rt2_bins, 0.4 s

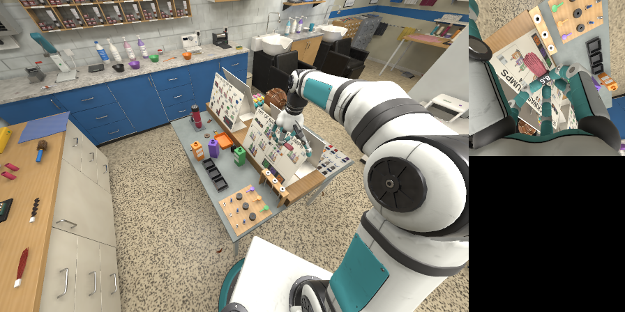R 542 230 429, 0 0 -100, 43 90 0, 93, tips 0 -119 127, 17 -3 143, 14 18 147, -14 18 146, -17 -3 143. Base. Head 25 50. Camera 16 217 904, 58 27 -77, 42 -91 0

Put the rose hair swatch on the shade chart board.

0 125 131 129 128 128 128 104 128 128 128 128 128 128 128 128 128 128 128 128 128 128 128 139 119 128 128 128
